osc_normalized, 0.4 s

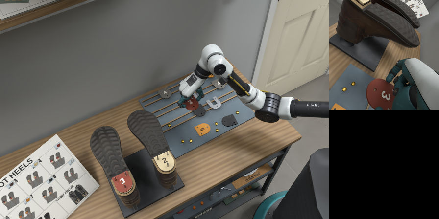R 627 -291 986, -2 2 -100, 83 55 0, 32, tips 15 15 111, 15 79 112, 6 45 64, -10 43 56, -22 42 51. Base. Camera 585 443 1956, 12 -58 -81, -99 -11 -7

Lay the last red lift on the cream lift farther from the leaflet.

[0.161, 0.580, 0.329, 0.000, 0.001, -0.015, 0.64, 0.000, 0.000, 0.000, 0.000, 0.000, 0.000, 0.000, 0.000, 0.000, 0.000, 0.000, 0.000, 0.000, 0.000, 0.000, 0.000, 0.000, 0.000]
